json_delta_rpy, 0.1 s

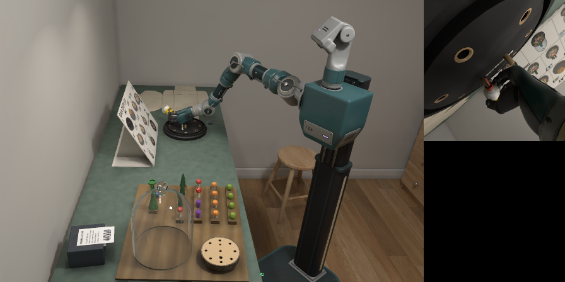R 191 -841 66, 10 -98 -18, 88 17 -44, 34, tips 15 21 124, 21 70 126, 4 70 125, -13 62 121, -28 65 109. Base. Camera 1236 729 965, -57 -67 -49, -78 62 6

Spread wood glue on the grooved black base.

{"arm": {"position": {"x": -1.5, "y": -2.4, "z": 0.0}, "grip": 0.20}}
